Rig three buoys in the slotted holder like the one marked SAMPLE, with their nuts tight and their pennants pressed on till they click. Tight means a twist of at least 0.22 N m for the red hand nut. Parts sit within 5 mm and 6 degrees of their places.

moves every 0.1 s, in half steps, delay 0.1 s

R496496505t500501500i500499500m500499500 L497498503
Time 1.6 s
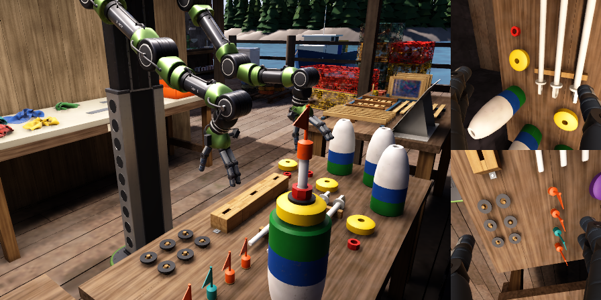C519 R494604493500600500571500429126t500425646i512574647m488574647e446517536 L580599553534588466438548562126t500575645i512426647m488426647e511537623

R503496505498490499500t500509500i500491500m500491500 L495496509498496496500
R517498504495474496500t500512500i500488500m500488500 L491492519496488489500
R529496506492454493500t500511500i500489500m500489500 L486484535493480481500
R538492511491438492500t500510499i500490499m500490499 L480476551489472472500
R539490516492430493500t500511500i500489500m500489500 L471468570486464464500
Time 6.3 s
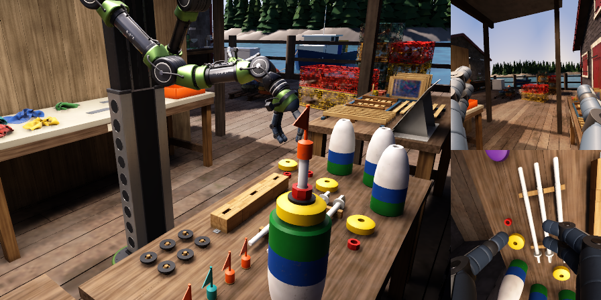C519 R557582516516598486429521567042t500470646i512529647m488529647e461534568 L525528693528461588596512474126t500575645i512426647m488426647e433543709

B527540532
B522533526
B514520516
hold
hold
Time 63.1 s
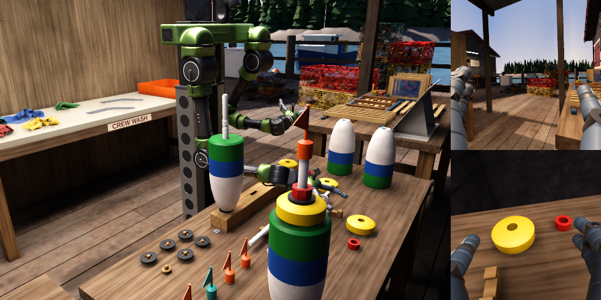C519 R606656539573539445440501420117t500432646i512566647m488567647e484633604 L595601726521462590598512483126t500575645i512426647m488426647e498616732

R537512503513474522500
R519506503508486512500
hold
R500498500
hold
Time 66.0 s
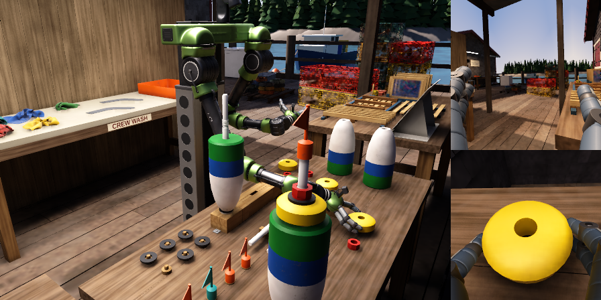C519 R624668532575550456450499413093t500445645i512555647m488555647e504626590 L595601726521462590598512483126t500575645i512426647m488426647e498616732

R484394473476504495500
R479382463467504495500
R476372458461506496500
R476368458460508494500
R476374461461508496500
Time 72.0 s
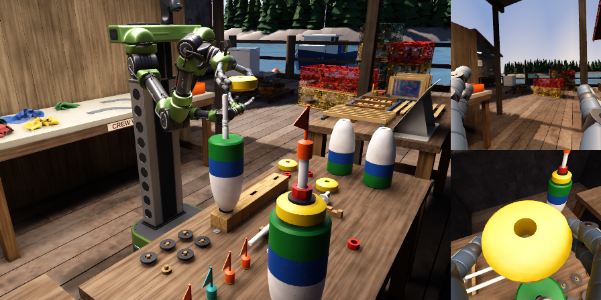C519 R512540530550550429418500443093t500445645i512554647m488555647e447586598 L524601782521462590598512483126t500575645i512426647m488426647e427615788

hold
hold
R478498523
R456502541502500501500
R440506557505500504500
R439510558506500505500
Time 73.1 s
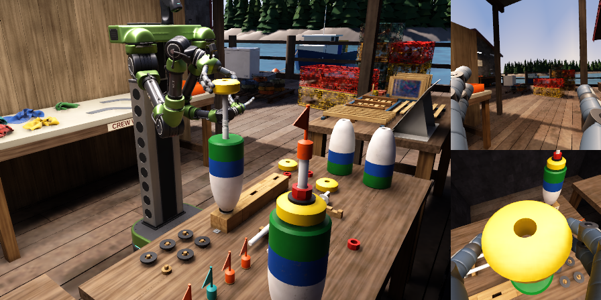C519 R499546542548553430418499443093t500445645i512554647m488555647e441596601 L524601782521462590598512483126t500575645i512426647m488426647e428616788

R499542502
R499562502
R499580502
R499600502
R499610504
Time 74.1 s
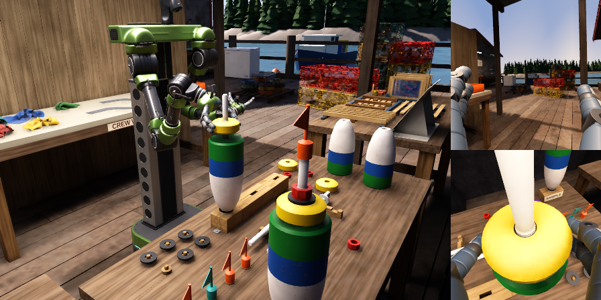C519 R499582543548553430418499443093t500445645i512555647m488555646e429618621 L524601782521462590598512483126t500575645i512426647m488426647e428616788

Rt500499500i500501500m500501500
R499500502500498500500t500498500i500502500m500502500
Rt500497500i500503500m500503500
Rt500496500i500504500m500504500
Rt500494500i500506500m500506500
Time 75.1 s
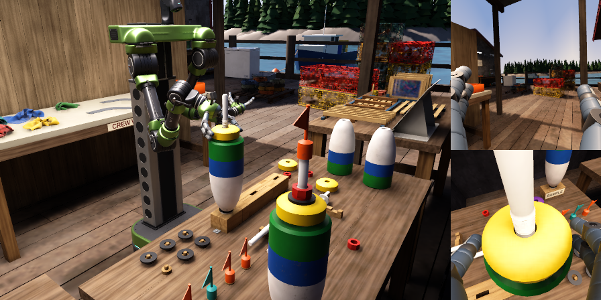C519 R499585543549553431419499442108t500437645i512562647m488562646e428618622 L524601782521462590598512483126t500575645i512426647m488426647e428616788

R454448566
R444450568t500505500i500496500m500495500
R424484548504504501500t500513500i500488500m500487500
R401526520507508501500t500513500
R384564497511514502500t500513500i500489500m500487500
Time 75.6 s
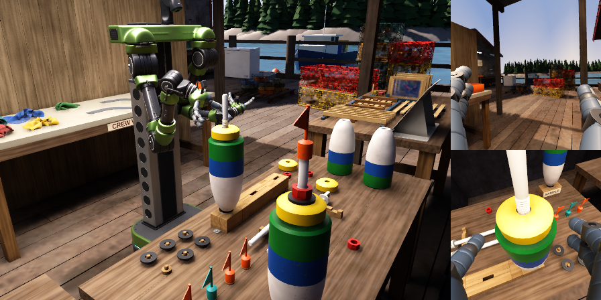C519 R486578555548554431418500443094t500444645i512555647m488554646e423621625 L524601782521462590598512483126t500575645i512426647m488426647e428616788

R378582482511520502500t500501500i500496500m500499500
R390596463510524504500t500505500i500496500m500496500
R411608444509530505500t500504500i500497500m500496500
R437618427505532507500i500495500
R458622414501536508500t500504500i500495500m500496500
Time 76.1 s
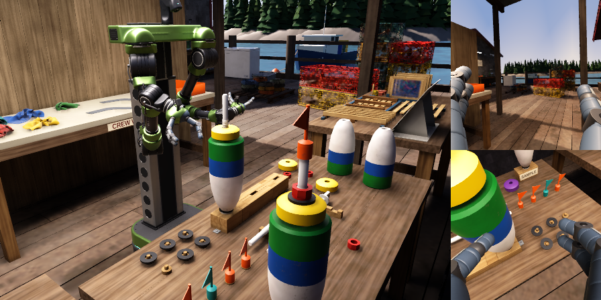C519 R462599547535560428409502458076t500454645i512547647m488546646e411629637 L524601782521462590598512483126t500575645i512426647m488426647e428616788

R479624408498536509500t500504500i500497500m500497500
R495626405496534510500t500511500i500493500m500492500
R507626406494534510500t500503500i500497500m500497500
R514628407492532512500t500498500i500499500m500501500
R522628408491530511500i500502500m500503500
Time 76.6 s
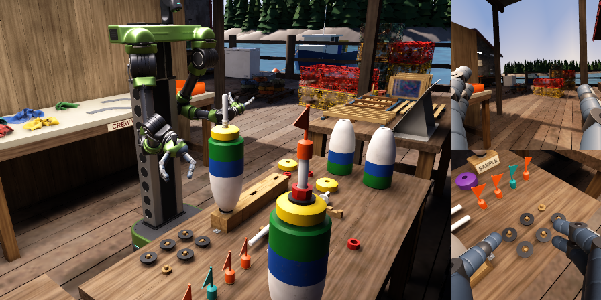C519 R458628526510561422401495484062t500461645i512540647m488539646e412629640 L524601782521462590598512483126t500575645i512426647m488426647e428616788

R525626410490528512500
R531618418490526512500
R535608429490522512500
R537586448491516508500
R534562463492512506500
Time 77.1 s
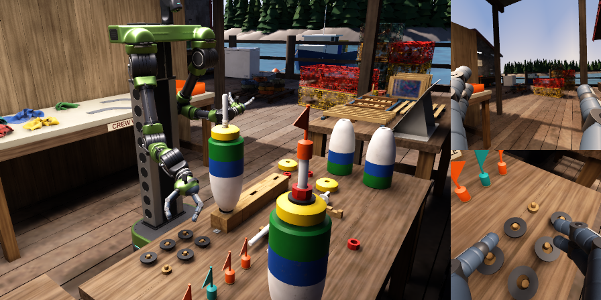C519 R463655507488556418401485505068t500457645i512542647m488542646e419625631 L524601782521462590598512483126t500575645i512426647m488426647e428616788

R523534483
hold
R504500501
hold
hold
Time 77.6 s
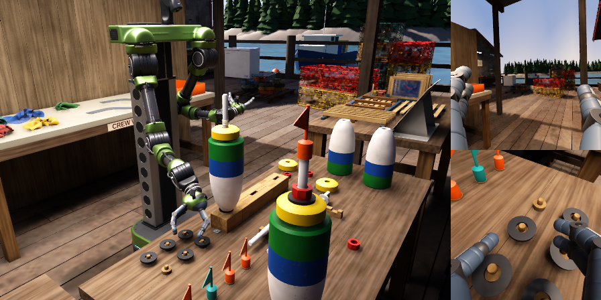C519 R467662503483553417402484509068t500457645i512542647m488542646e421624629 L524601782521462590598512483126t500575645i512426647m488426647e428616788

hold
hold
R500496500
hold
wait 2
R502516486
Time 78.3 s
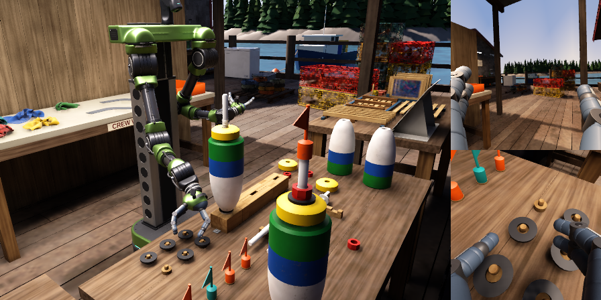C519 R467661503483553417402484509068t500457645i512542647m488542646e422623628 L524601782521462590598512483126t500575645i512426647m488426647e428616788

R503534469
R500548455
R495550451
R493542457
R493530468500498500500t500504500i500496500m500496500
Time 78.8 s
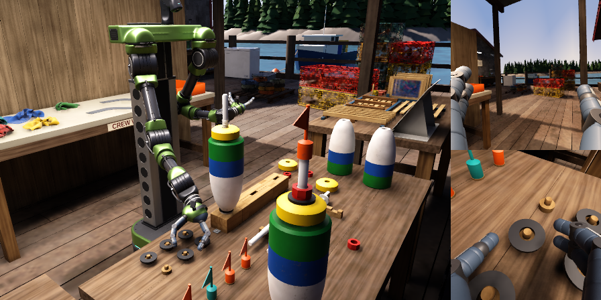C519 R467671494483553417402484509068t500457645i512542647m488542646e425617618 L524601782521462590598512483126t500575645i512426647m488426647e428616788

R494516482t500512500i500488500m500488500
R497506495500500500500t500512500m500488500
R500500500t500512500i500488500m500488500
Rt500501500i500499500m500499500
Rt500504499i500498499m500497499
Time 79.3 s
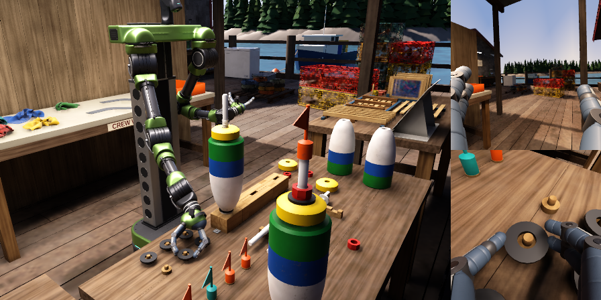C519 R467674491483553417402484509046t500468646i512530647m488533647e426614614 L524601782521462590598512483126t500575645i512426647m488426647e428615788

Rt500507498i500497498m500493498
Rt500509498i500494499m500492499
R499492502t500509498i500494499m500490498
R499466502
R499434502t500508499i500497500m500488498
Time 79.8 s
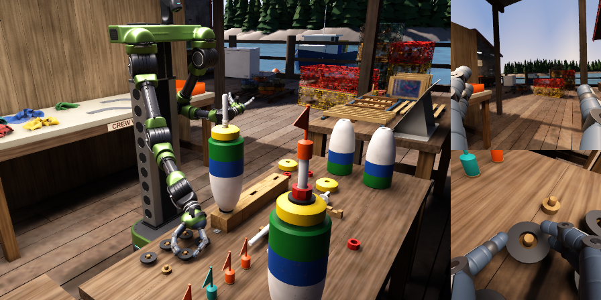C519 R467672491484553417402484509042t500470645i512525645m488533647e426615615 L524601782521462590598512483126t500575645i512426647m488426647e428616788

R495406503500502503500i500498500m500487498
R489390506500504506500t500508499
R484372510501506508500
R478358513501508511500
R477346517500512513500
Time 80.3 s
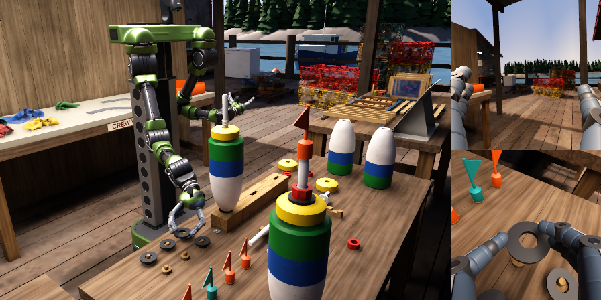C519 R464647492479553418403479511041t500470645i512523645m488534647e424618619 L524601782521462590598512483126t500575645i512426647m488426647e428616788

R477342520500514513500
R481342526498516511500
R484342531498518511500
R489342538496518510500
R493342542493518508500
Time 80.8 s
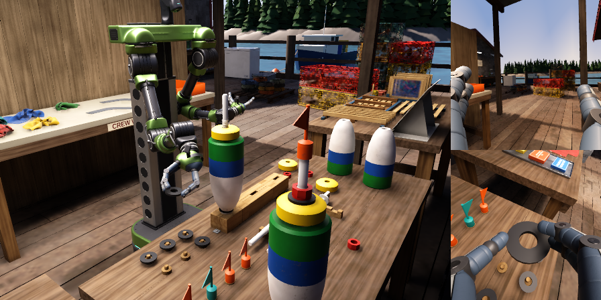C519 R460611498465549421407471523041t500470645i512523645m488534647e428615617 L524601782521462590598512483126t500575645i512426647m488426647e428616788

R502344547492518503500
R510348553492518501500
R517350560491514498500
R523352562490512496500
R530356566488510492500
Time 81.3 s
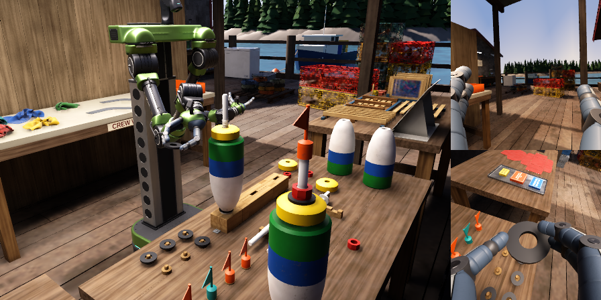C519 R462577510455544422411473536041t500470645i512523645m488534647e438608612 L524601782521462590598512483126t500575645i512426647m488426647e428616788

R540360569489508488500
R556370572489504488500
R572382576491500487500
R594402578496496489500
R609422579501494490500
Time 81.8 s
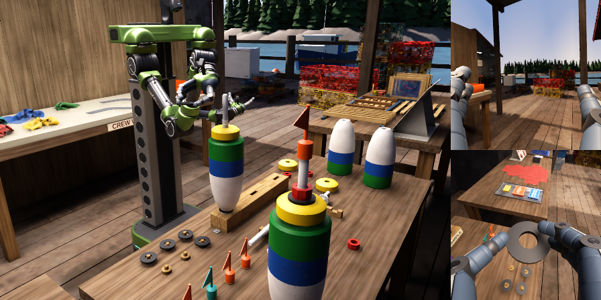C519 R476549526458543420409484539041t500470645i512523645m488534647e453596611 L524601782521462590598512483126t500575645i512426647m488426647e428616788

R616450577508492494500
R612474573514490496500
R592498561515490497500
R570512547515492497500
R539514528511494499500
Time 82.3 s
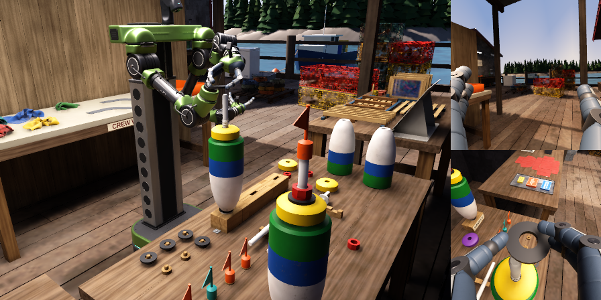C519 R499544541465551422407484532041t500470645i512523645m488534647e468587617 L524602782521462590598512483126t500575645i512426647m488426647e428615788

hold
R502502504
R499498502
hold
R497500500
R498508496503500500500
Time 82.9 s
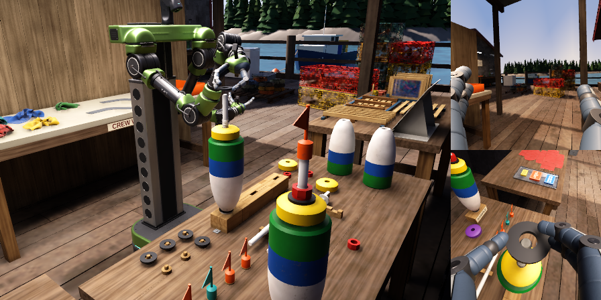C519 R502545543466553423406483530041t500470645i512523645m488534647e469586618 L524601782521462590598512483126t500575645i512426647m488426647e427615788

R498516493504500501500
R498520493
R498518496
R497516500
R497516500
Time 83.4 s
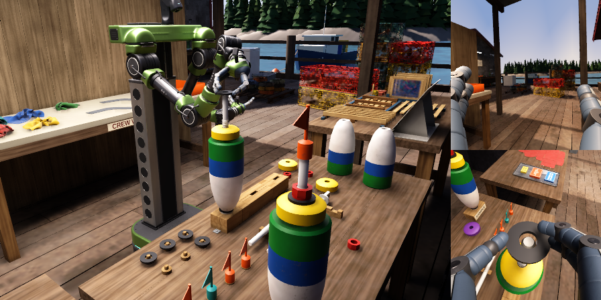C519 R502549541465555424406482530041t500470645i512523645m488534647e467588618 L524601782521462590598512483126t500575645i512426647m488426647e427615788

R496524502
R497536500
R499558502
R499574502
R497588503
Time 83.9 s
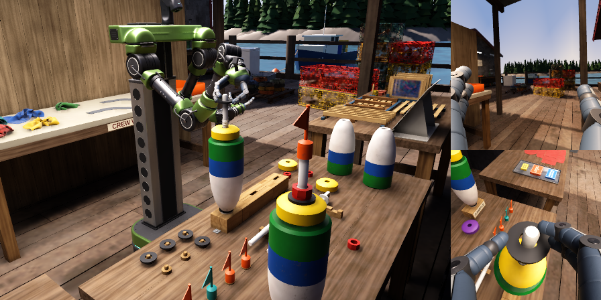C519 R502560541465555424406482530041t500470645i512523645m488534647e463595620 L524601782521462590598512483126t500575645i512426647m488426647e427615788

R497590503
R499578502
R499558502t500506499m500490498
R499530502t500502500m500496500
R499510502500498500500t500499500i500501500m500501500
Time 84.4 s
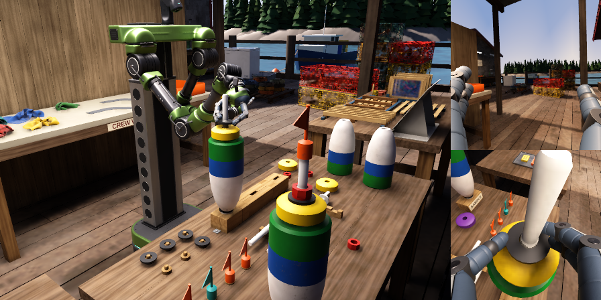C519 R502576541465555424406482530041t500470645i512523645m488534647e457604625 L524601782521462590598512483126t500575645i512426647m488426647e427615788

R499496502t500498500i500502500m500502500
R499492502t500497500i500504500m500503500
Rt500496500i500505500m500504500
Rt500492500i500513501m500508500
Ri500513501m500504500
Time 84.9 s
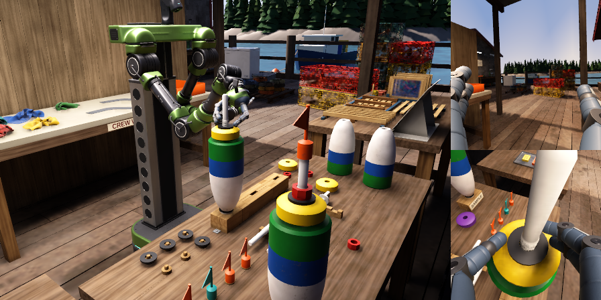C519 R502575541466555423406482529051t500465645i512528646m488539647e457604625 L524601782521462590598512483126t500575645i512426647m488426647e428615788

Rm500501499
Rt500497500
hold
Rm500499500
R496498502
hold
R496500502
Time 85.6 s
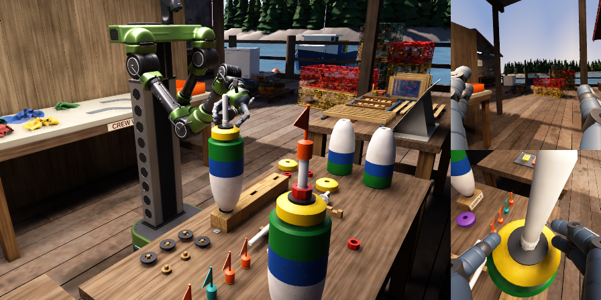C519 R502575541466555423406482529062t500460645i512538646m488539646e457604625 L524601782521462590598512483126t500575645i512426647m488426647e428615788

hold
hold
hold
R507482522
R517470544
R526466565501498498500
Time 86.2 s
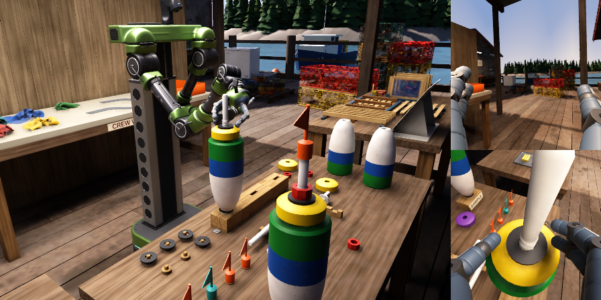C519 R502574543466555423406482529062t500460645i512539646m488539646e459604626 L524601782521462590598512483126t500575645i512426647m488426647e428615788

R529478573506496500500
R535510578513494498500t500504500i500497500m500497500
R542542576520490496500t500502500i500499500m500498500
R546566566520488496500t500504500i500497500m500497500
R546570553518488497500t500500501i500500501m500499500
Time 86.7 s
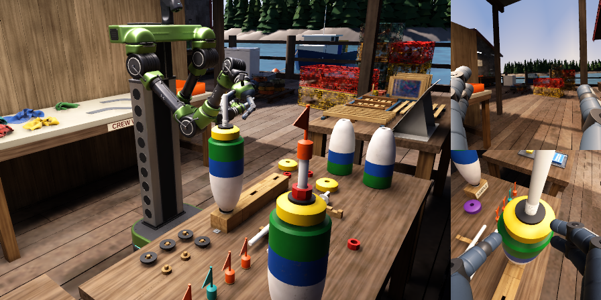C519 R511575560471561427404482523059t500462645i512537646m488538646e462605633 L524602782521462590598512483126t500575645i512426647m488426647e428615788

R540564540515490497500t500499500
R532554530511492499500t500499500i500501500
R517532517
R506514508
R500502503501500498500
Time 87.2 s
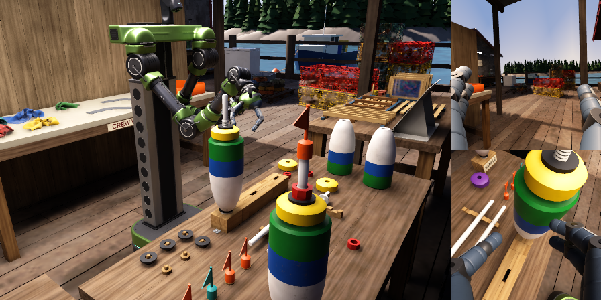C519 R518587567476568431403480515058t500462646i512537647m488537646e461607637 L524601782521462590598512483126t500575645i512426647m488426647e428615788

hold
hold
hold
B504500500
B512501500
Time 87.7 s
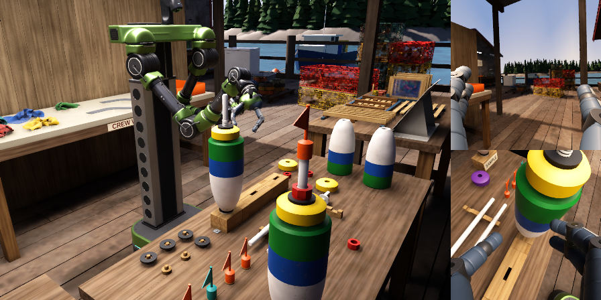C519 R519587567476568431403481515058t500462646i512538647m488537646e461607636 L524601782521462590598512483126t500575645i512426647m488426647e428615787

B521503500
B529504500
B536504500
B543505499
B548505499
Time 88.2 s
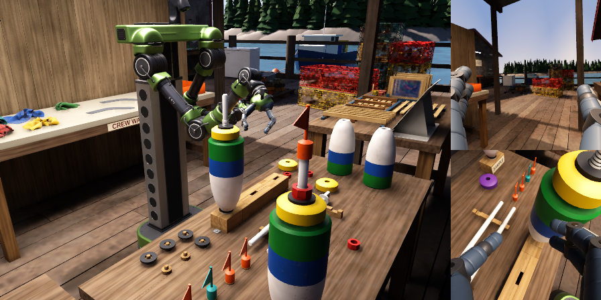C519 R533587558476568431403481515058t500462646i512538647m488537646e476607628 L539601773521462590598512482126t500575645i512426647m488426647e442616779

B553506500
B558507500
B561507499
B562507499
B563507500
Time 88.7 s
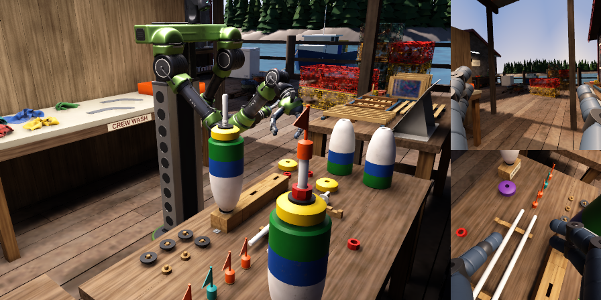C519 R560588541476568431403481515058t500462646i512538647m488537646e503607611 L567602756521462590598512482126t500575645i512426647m488426647e470616762

B563507500
B562507500
B559507499
B555506499
B550506500
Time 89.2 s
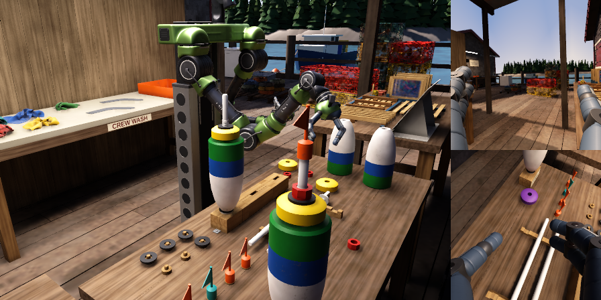C519 R588588524475568431403481515058t500462646i512538647m488537646e531607593 L595602738521462590598512482126t500575645i512426647m488426647e498615745

B545505500
B538504500
B531503500
B523503500
B515502499
